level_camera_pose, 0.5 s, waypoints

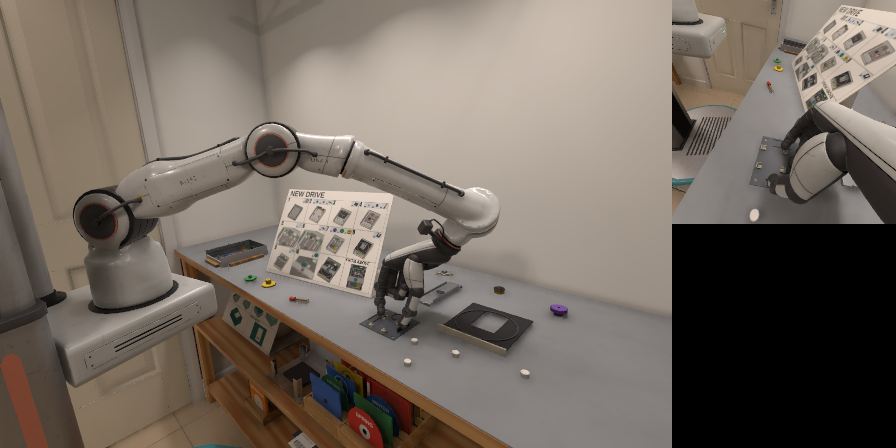R 104 390 712, -30 93 -22, -52 3 85, 32, tips 21 30 177, 21 103 178, 9 62 106, -14 57 94, -30 55 85. Base. Camera 419, -2 23 97, 100 7 0
R526597428470593478448503585032t500500500i500500500m500500500r500500500l500500500 B500500500

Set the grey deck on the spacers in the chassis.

R526598428470593478448503585024t500505500i500495500
